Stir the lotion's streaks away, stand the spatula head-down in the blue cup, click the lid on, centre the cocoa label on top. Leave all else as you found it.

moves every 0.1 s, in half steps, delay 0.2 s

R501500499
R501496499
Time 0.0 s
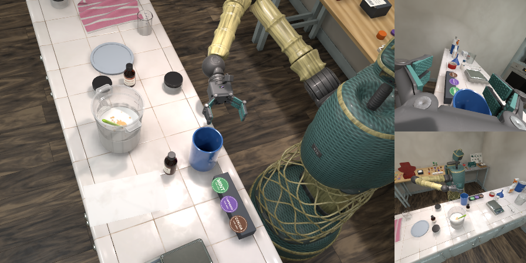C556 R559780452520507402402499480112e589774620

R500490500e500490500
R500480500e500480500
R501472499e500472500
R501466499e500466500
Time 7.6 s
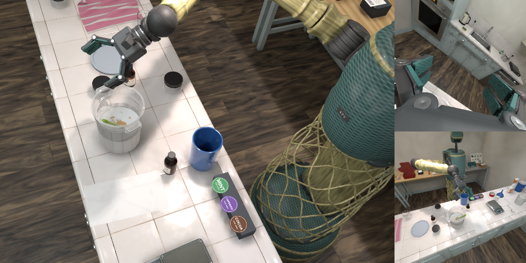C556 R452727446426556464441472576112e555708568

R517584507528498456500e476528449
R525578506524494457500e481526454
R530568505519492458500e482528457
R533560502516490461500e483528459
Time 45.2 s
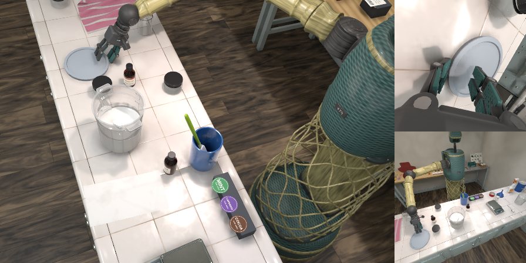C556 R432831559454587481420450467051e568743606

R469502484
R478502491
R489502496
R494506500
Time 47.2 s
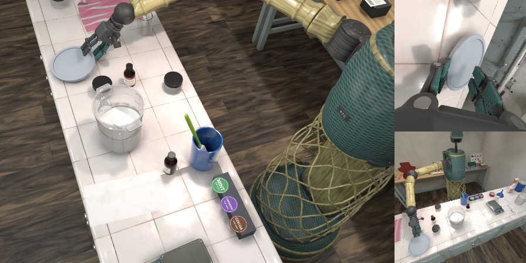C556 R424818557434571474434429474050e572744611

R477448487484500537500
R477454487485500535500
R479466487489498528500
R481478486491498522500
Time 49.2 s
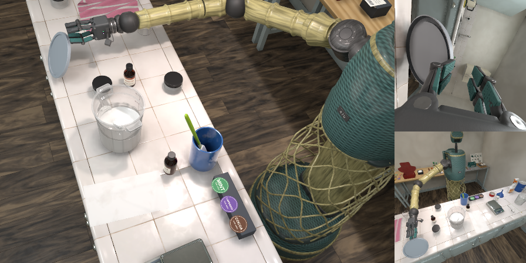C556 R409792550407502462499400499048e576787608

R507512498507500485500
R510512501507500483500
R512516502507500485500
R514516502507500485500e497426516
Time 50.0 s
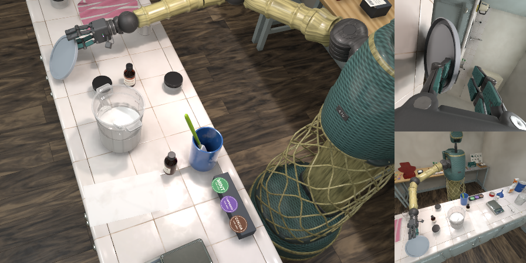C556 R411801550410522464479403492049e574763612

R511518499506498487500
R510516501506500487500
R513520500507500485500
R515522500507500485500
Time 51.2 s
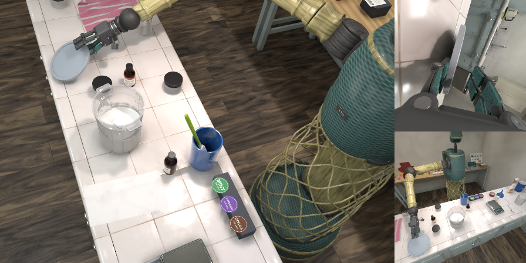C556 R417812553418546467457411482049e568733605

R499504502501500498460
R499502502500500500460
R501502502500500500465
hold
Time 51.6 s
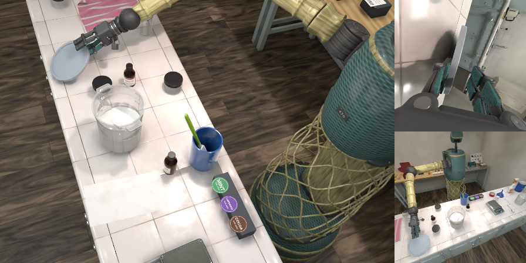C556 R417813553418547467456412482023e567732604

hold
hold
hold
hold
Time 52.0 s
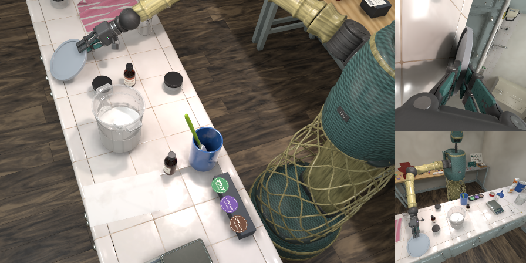C556 R417813553418547467456412482010e567732604

R504488495499502504500
R506474495497500510500
R510456495493498515500
R516440495490496520500
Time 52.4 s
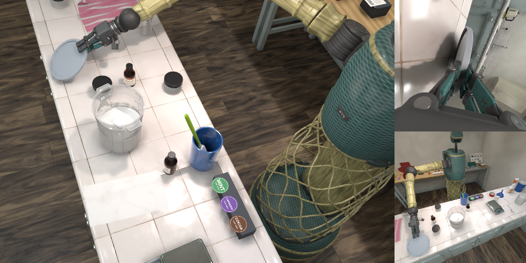C556 R417812553417546467458411483010e569735607

R522432488489494522500
R526430483488490519500
R535428469488486517500
R544428453488482517500
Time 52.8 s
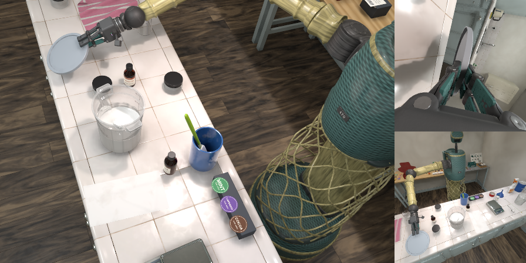C556 R421799550413532462470405488010e578747618

R551428442489480515500
R556430433490476514500
R561434424490474512500
R564440421491474510500
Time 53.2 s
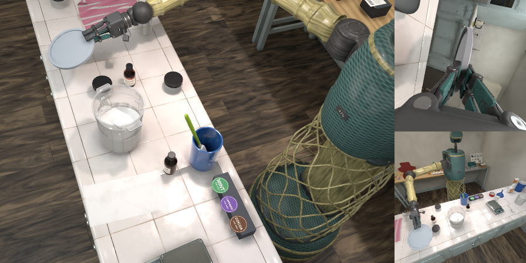C556 R430785542416519449482402493010e585751625

R564448419491474510500
R565458417490474512500
R566470420490474512500
R566478420489474509500
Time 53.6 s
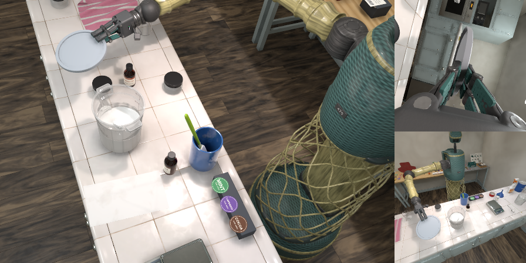C556 R443773527426509433491400497010e587752627

R566488420489474509500
R569498419488474511500
R568508420488474511500
R568516422489474509500
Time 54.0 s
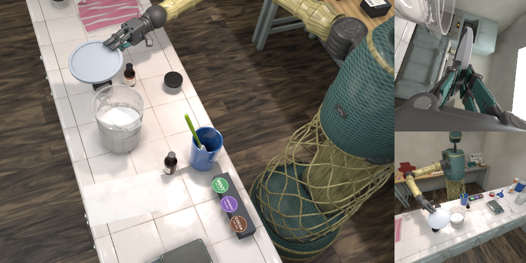C556 R457768510439498420498400504010e587756627

R563520431491476510500
R553520443491480508500
R536516463494486505500
R523510480495490503500
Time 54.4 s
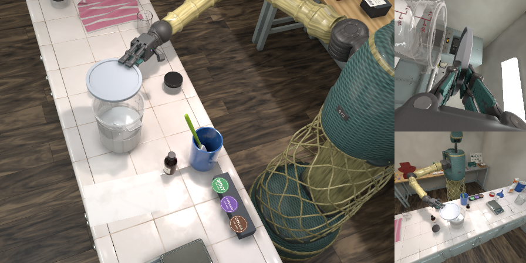C556 R472771493455488411505401511010e585760624

R511506491
R505500491499498502500
R504496493
hold
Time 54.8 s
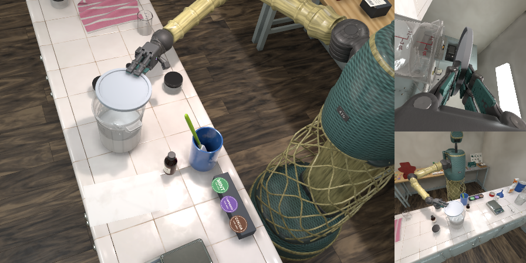C556 R476773489461484409505401515010e584761623

hold
hold
hold
R498502506
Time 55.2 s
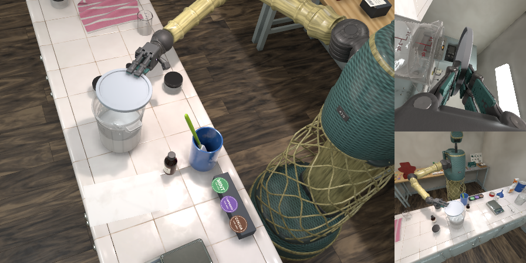C556 R476772488461485409506401514010e584761623

R498502508
R499500502
hold
hold
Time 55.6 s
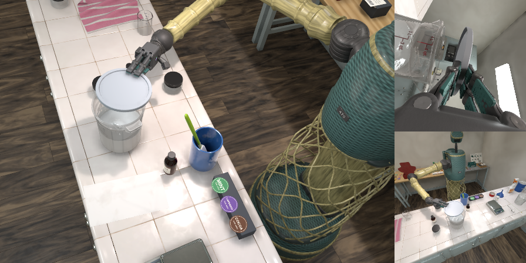C556 R476773490461484409506401514010e584761623

hold
R499510502
R499524504e501514498
R499536504e501516498
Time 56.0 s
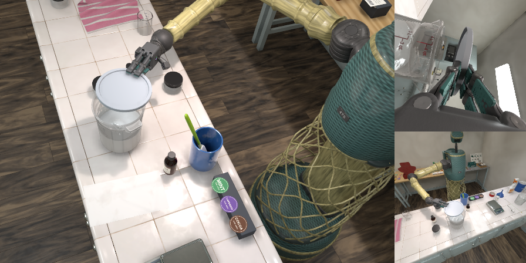C556 R476773489461485409506401514010e584761623

R499542502502500499500e501516498
R499538502e501514498
R500530500e495508494
R500520500e497502497
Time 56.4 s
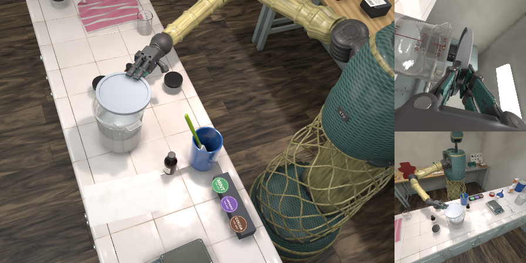C556 R475781490461486409505401513010e584765623

R501510498500500500540e497502497
R502504499500500500540e502506501
R502500499500500500540e500500500
R502500499500500500532e500498500
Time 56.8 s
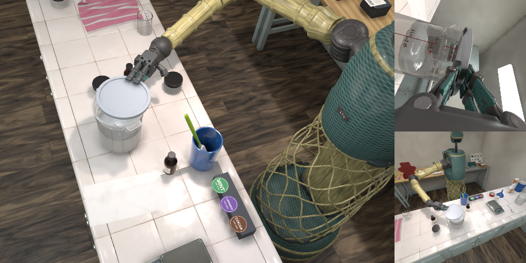C556 R475785490461486409505401513015e584766622

hold
hold
hold
hold
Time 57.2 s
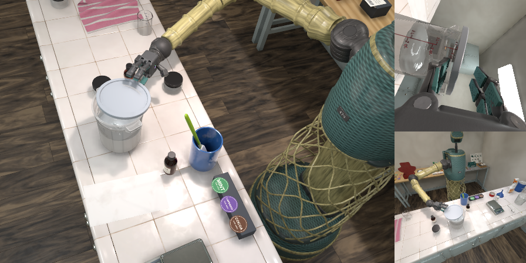C556 R475785490461486409505401513056e584766622

R507500512
R512502529
R519504541502500501500
R521500542504500499500
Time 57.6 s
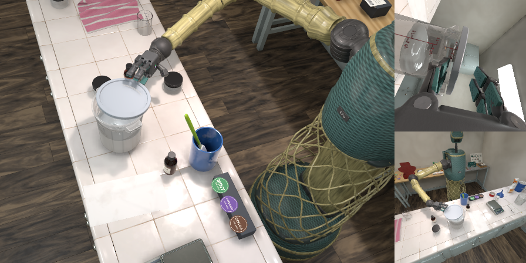C556 R476786492461486409505401513056e586765624

R512482529509500497500
R504464507514498494500
R498466493514500494500
R493474483512500495500
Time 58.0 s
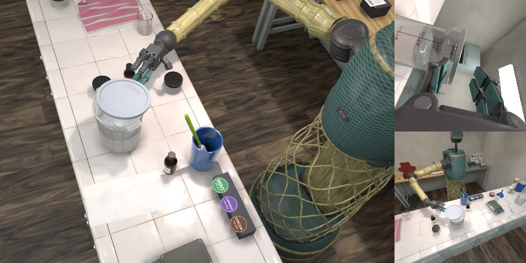C556 R479784500461491409504400508056e590759629

R491486476
R490494472
R490500472
R489500474
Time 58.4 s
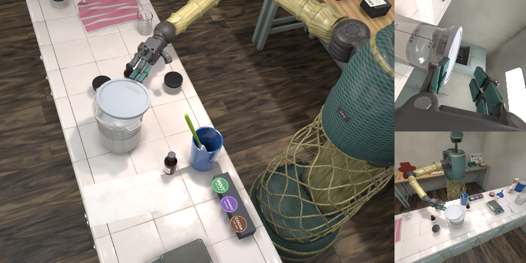C556 R477779495461498408501400502056e588757627

R491500474
R494500477
R496498486
R498496493
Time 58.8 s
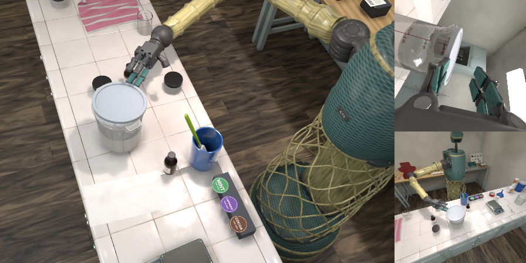C556 R475779491461498408500400502056e584759624

R501490496504500499500
R501482498509500497500
R502472501512500495500e503470505
R504468501514500494500e503466505
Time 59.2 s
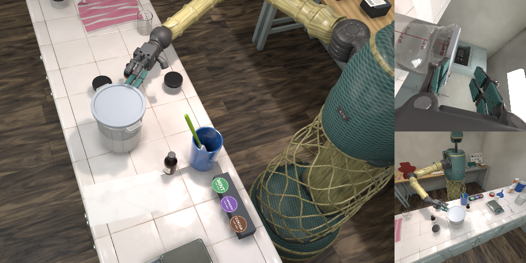C556 R474778490461501408500400499056e584756624

R503470503517500493494e506462508
R500472500519500493500
R498478493519500491500e494460494
R498478487519500491500e492462491
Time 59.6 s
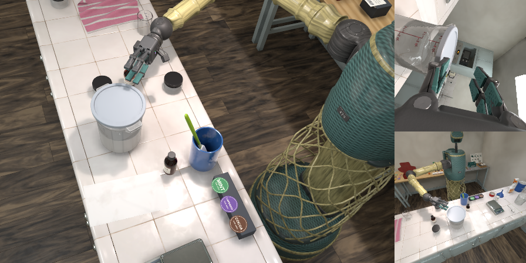C556 R475772491461513409495401488050e584748624

R497482482521500492492e484454483
R492484472526500489500e474438469
R486488462531500487491e463434455
R481490459534502485500
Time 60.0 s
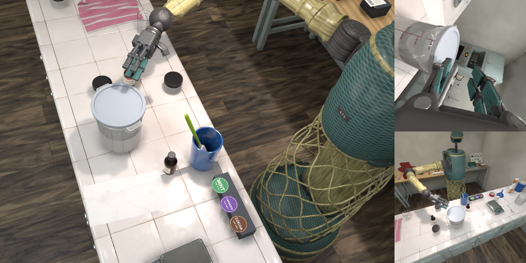C556 R474768488463529412489404473042e581738620

R482492457534502485491
R483490459533500487500
R485490460533500487492
R485492460533502487500
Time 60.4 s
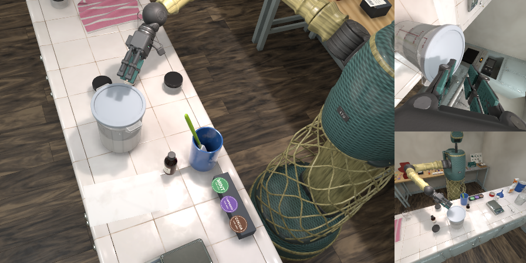C556 R470766479467553422479415451024e572722607

R485492460533502487493
R483490459534500485500
R485490460531500487492e469448409
R488492465528500490500e474464421
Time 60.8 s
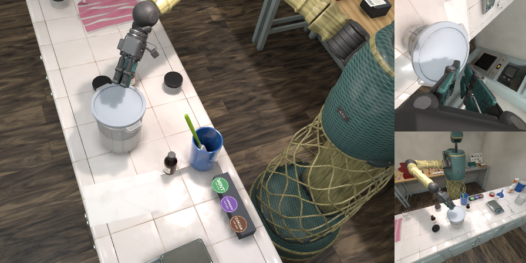C556 R466764470474576440470434431008e565707589

R491494474521500492500e481470433
R495496482514500494500e489480455
R499496489e494488473
R499498496504500499500e499494489
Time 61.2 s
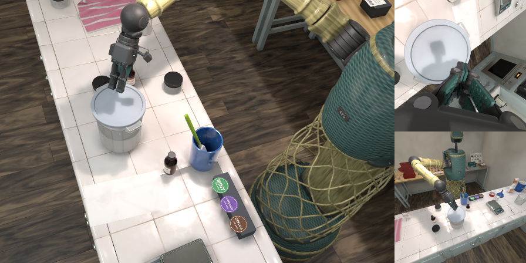C556 R463763464480585452467448422000e560700575

hold
hold
hold
R502512499
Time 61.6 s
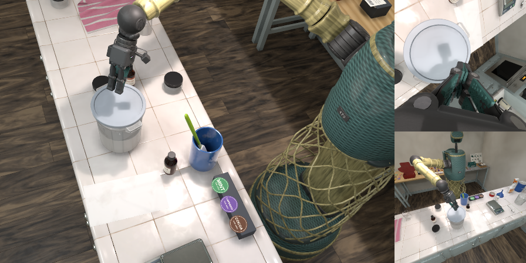C556 R463763464480587454466450420000e560699573

R504528499
R504550499
R504562499
R504560501
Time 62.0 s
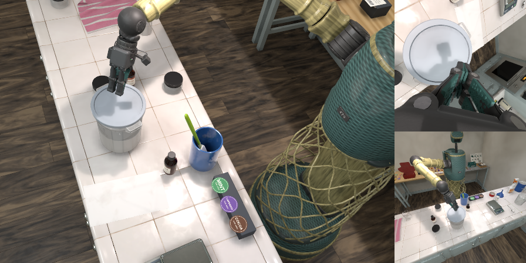C556 R464767463480587455466451420000e559701573

R504552501e492526506
R504540499e494520505
R502528499e496512501
R501522498
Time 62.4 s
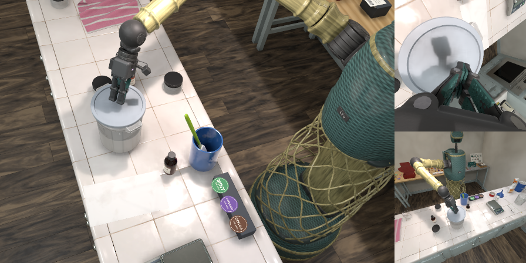C556 R464781464480587454466450420000e558706574

R501526498
R501536498
R501544498501500498500
R501546498
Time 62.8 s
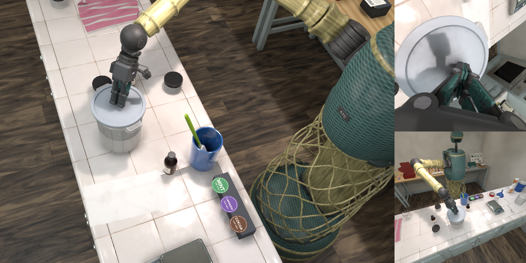C556 R464782464479586454467449420000e557707574

R501550498
hold
R501550498
hold
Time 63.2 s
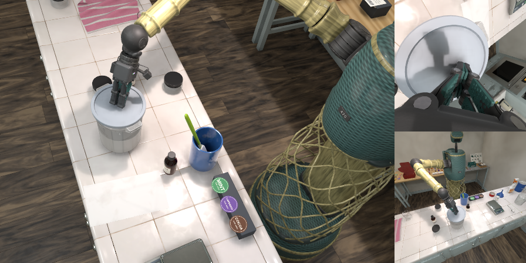C556 R464782464479585453467448421000e558707575

hold
R501558498
R501564498
hold
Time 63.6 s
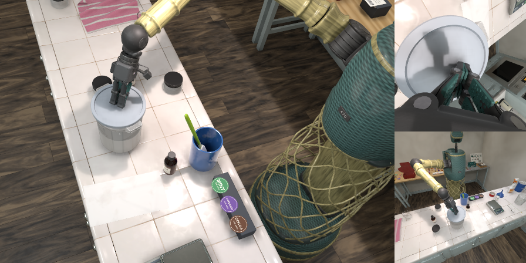C556 R464782464479585452467448421000e558707575

hold
R499548498
R499526496
R499488496e500490492
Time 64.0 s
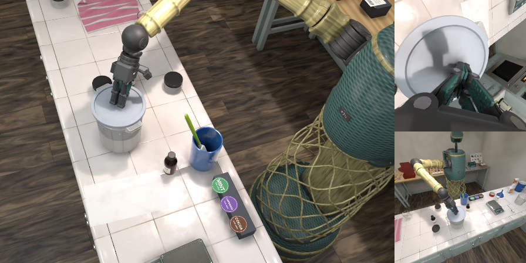C556 R464782464479585452467448421000e558707575

R502448494504502495510e506478494
R507416483504504495508e507464483
R517410472505506491516e503458470
R523426453505508483500
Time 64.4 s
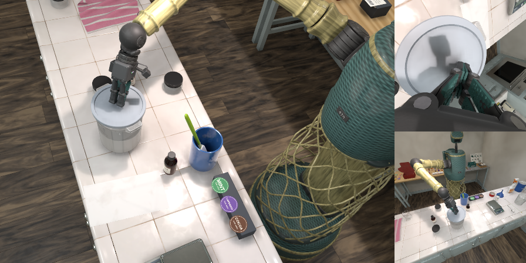C556 R464776463481587454465450421003e559703573

R524446441508512475516
R527458433509514469500
R532458430509514469513
R535458427509516469500e488484410
